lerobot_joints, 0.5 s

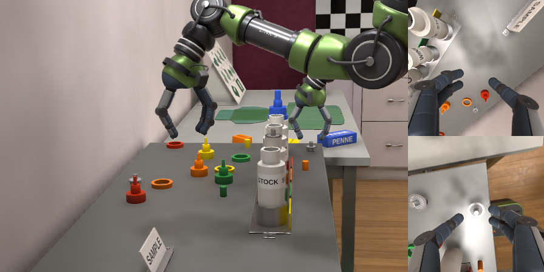R joints 61 -9 96 35 -67 115, 300 -506 50, -2 0 -100, -100 7 2, 44, tips 0 -31 145, 12 30 147, -12 30 147. L joints -22 14 95 -31 -86 -128, 562 77 203, -2 -2 -100, 83 56 -3, 44, tips 0 31 145, 12 -30 146, -12 -30 146. Torso joints 816. Base. Camera 341 1285 483, 15 -96 -23, -99 -15 -3
{"right_j1.pos": 61.4, "right_j2.pos": -9.1, "right_j3.pos": 96.1, "right_j4.pos": 34.9, "right_j5.pos": -67.4, "right_j6.pos": 114.5, "right_grip.pos": 35, "right_thumb_x.pos": 0.0, "right_thumb_y.pos": -31.2, "right_thumb_z.pos": 145.5, "right_index_x.pos": 11.5, "right_index_y.pos": 30.2, "right_index_z.pos": 146.7, "right_middle_x.pos": -11.5, "right_middle_y.pos": 30.1, "right_middle_z.pos": 146.6, "left_j1.pos": -22.4, "left_j2.pos": 13.7, "left_j3.pos": 95.4, "left_j4.pos": -30.7, "left_j5.pos": -85.9, "left_j6.pos": -127.8, "left_grip.pos": 35, "left_thumb_x.pos": 0.0, "left_thumb_y.pos": 31.3, "left_thumb_z.pos": 145.4, "left_index_x.pos": 11.5, "left_index_y.pos": -30.1, "left_index_z.pos": 146.4, "left_middle_x.pos": -11.5, "left_middle_y.pos": -30.2, "left_middle_z.pos": 146.4, "t1.pos": 815.8, "forward.pos": 0.0, "left.pos": 0.0, "turn_left.pos": 0.0}

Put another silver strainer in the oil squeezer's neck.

{"right_j1.pos": 61.2, "right_j2.pos": -8.1, "right_j3.pos": 89.9, "right_j4.pos": 35.9, "right_j5.pos": -63.3, "right_j6.pos": 112.2, "right_grip.pos": 26, "right_thumb_x.pos": 0.0, "right_thumb_y.pos": -25.0, "right_thumb_z.pos": 145.5, "right_index_x.pos": 11.5, "right_index_y.pos": 23.7, "right_index_z.pos": 146.7, "right_middle_x.pos": -11.5, "right_middle_y.pos": 24.3, "right_middle_z.pos": 146.6, "left_j1.pos": -22.4, "left_j2.pos": 13.7, "left_j3.pos": 95.4, "left_j4.pos": -30.7, "left_j5.pos": -85.9, "left_j6.pos": -127.8, "left_grip.pos": 35, "left_thumb_x.pos": 0.0, "left_thumb_y.pos": 31.2, "left_thumb_z.pos": 146.0, "left_index_x.pos": 11.5, "left_index_y.pos": -30.4, "left_index_z.pos": 146.3, "left_middle_x.pos": -11.5, "left_middle_y.pos": -30.4, "left_middle_z.pos": 146.3, "t1.pos": 815.9, "forward.pos": 0.0, "left.pos": 0.0, "turn_left.pos": 0.0}
